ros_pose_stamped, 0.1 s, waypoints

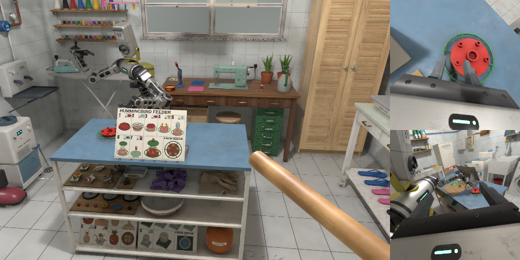R 367 -153 446, -22 97 -7, 97 23 6, 110. L 395 543 77, 68 -1 -73, -2 -100 -1, 41. Base. Camera 952 2350 880, -50 -76 -42, -84 55 0
right_pose: {position: {x: 0.3671, y: -0.1534, z: 0.4461}, orientation: {x: -0.437, y: -0.586, z: -0.442, w: 0.520}}
right_gripper: {position: 0.1100}
left_pose: {position: {x: 0.3952, y: 0.5433, z: 0.0774}, orientation: {x: 0.931, y: -0.012, z: 0.365, w: 0.002}}
left_gripper: {position: 0.0415}
base: {forward: 0.0000, left: 0.0000, turn_left: 0.000}

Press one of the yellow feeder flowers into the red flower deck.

right_pose: {position: {x: 0.3671, y: -0.1535, z: 0.4460}, orientation: {x: -0.437, y: -0.586, z: -0.442, w: 0.520}}
left_pose: {position: {x: 0.3918, y: 0.5481, z: 0.0753}, orientation: {x: 0.931, y: 0.031, z: 0.364, w: -0.015}}
